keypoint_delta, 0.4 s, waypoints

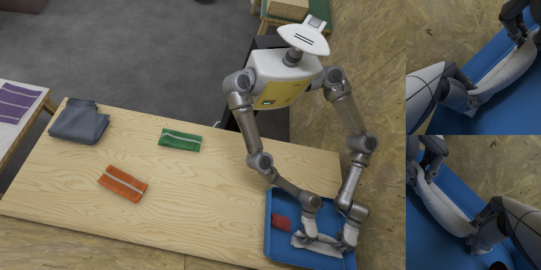R 626 1114 -74, -7 91 -40, 4 -39 -92, 6, tips 16 34 136, 26 55 136, 6 57 137, -12 53 132. L 796 1114 -106, -7 91 -40, 37 40 84, 0, tips 17 -40 135, 26 -56 136, 7 -56 137, -11 -52 131. Base. Camera 1150, 7 90 42, 100 -8 0

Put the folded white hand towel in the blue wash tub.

R500500500500498495500502505t508552473i492472485m499482490r500498499 L500500502500500500500500500t507452473i493528485m497518490r500500501 B500500500
